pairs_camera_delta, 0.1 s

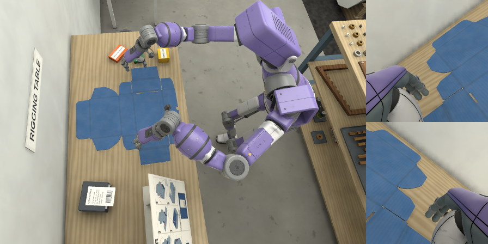R -239 -282 1363, 8 37 93, -98 17 1, 76, tips 15 2 125, 21 93 125, 4 93 125, -12 94 122. L -143 78 1169, 5 38 93, 99 -15 1, 75, tips 15 -2 125, 21 -93 125, 4 -93 125, -12 -94 122. Base. Camera 2108, 6 -39 -92

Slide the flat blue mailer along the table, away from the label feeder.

R: position x=-10 y=+6 z=+11 rotation rx=+0.0 ry=-0.1 rz=+0.1 grip=+2 thumb thumb_x=+0 thumb_y=-2 thumb_z=+0 index index_x=+0 index_y=+1 index_z=+0 ring ring_x=+0 ring_y=+0 ring_z=+0 | L: position x=-29 y=+44 z=+30 rotation rx=+0.2 ry=+0.7 rz=-0.8 grip=+2 thumb thumb_x=+0 thumb_y=+2 thumb_z=+0 index index_x=+0 index_y=-1 index_z=+0 middle middle_x=+0 middle_y=+0 middle_z=+0 ring ring_x=+0 ring_y=+0 ring_z=+0
